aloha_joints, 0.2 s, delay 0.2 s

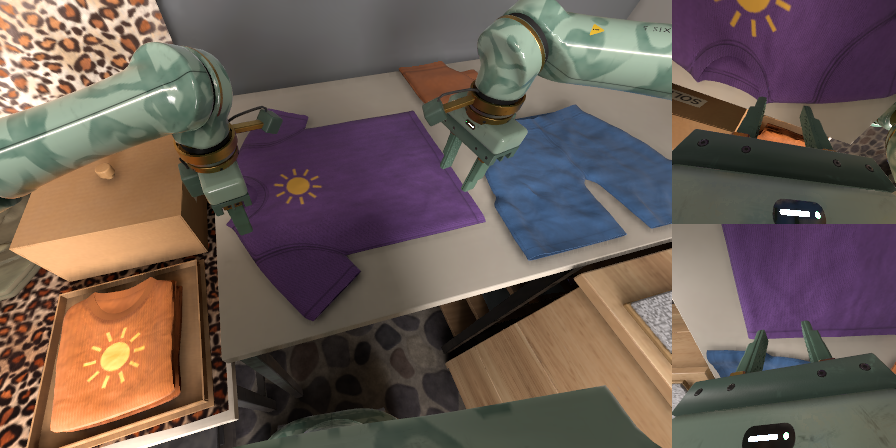R joints 104 54 -99 106 -121 101 -87, 496 -269 188, 0 0 -100, 95 31 0, 48. L joints 86 29 -77 107 122 -123 45, 465 102 182, -1 0 -100, -96 -29 1, 48. Torso joints 262. Base. Head -8 56. Camera 169 -10 564, 55 -8 -83, -14 -99 0
[1.493, 0.515, -1.338, 1.869, 2.129, -2.150, 0.786, 0.44, 1.819, 0.939, -1.721, 1.845, -2.107, 1.756, -1.520, 0.44, 0.262, 0.000, 0.000, 0.000, -0.141, 0.978]

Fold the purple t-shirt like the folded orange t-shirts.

[1.426, 0.489, -1.304, 1.864, 2.091, -2.184, 0.628, 0.41, 1.768, 0.931, -1.705, 1.795, -2.129, 1.729, -1.366, 0.41, 0.262, 0.000, 0.000, 0.000, -0.142, 0.978]
